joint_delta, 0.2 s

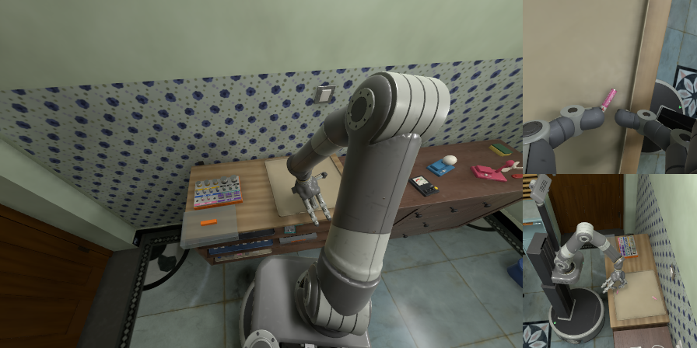R joints 8 27 15 129 145 -43 35, 464 -43 902, 0 -32 -95, -92 -36 13, 12, tips 0 -19 158, 30 121 161, 0 16 160, -30 122 159. Torso joints 789. Base. Camera 16 162 1652, 62 4 -78, 7 -100 0

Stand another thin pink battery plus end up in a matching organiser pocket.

R466514478476537456589501t500500500i500504496m500500501r500503497 B500500500
